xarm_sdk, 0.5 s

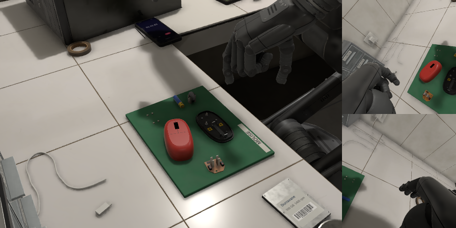R 436 20 1000, 0 0 -100, 100 0 0, 96, tips 15 -12 123, 21 106 124, 4 106 125, -13 107 122, -28 104 102. L 422 374 992, -1 0 -100, -94 34 1, 46, tips 15 -4 125, 15 -87 126, 6 -44 74, -10 -40 66, -21 -39 60. Camera 681 812 1339, -19 -74 -65, -96 29 -4
right.set_servo_cartesian([436.4, 20.1, 999.8, -179.9, 0.1, 90.0])
right.set_gripper_position(850)
right.move_thumb(14.9, -12.0, 123.1)
right.move_index(21.1, 105.6, 124.2)
right.move_middle(3.9, 106.3, 125.3)
right.move_ring(-12.6, 106.7, 121.6)
right.move_little(-28.2, 104.3, 102.2)
left.set_servo_cartesian([422.3, 374.5, 991.6, 179.6, -0.2, -109.9])
left.set_gripper_position(405)
left.move_thumb(15.3, -4.4, 124.6)
left.move_index(15.4, -86.7, 125.7)
left.move_middle(6.3, -43.5, 74.2)
left.move_ring(-10.0, -39.9, 66.2)
left.move_little(-21.0, -39.1, 59.6)

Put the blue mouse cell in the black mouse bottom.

right.set_servo_cartesian([436.4, 20.2, 999.8, -179.9, 0.1, 90.0])
left.set_servo_cartesian([436.0, 320.2, 957.7, 180.4, -0.1, -143.3])
left.set_gripper_position(140)
left.move_thumb(15.3, -23.5, 124.7)
left.move_index(15.4, -62.6, 125.7)
left.move_middle(6.3, -43.5, 74.1)
left.move_ring(-10.1, -40.2, 65.6)
left.move_little(-20.7, -39.0, 59.5)
